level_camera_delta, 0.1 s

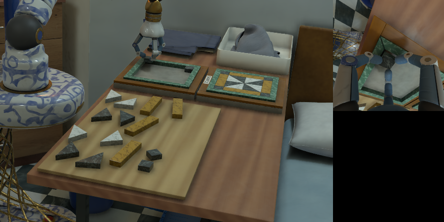R -14 672 1997, -2 100 1, 97 2 -23, 33, tips 0 -24 132, 21 12 133, -21 12 132. Base. Camera 723, 3 40 91, 100 -7 0

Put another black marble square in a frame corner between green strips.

R499508502500500500485t500503498i494498497m505497497 B500500500
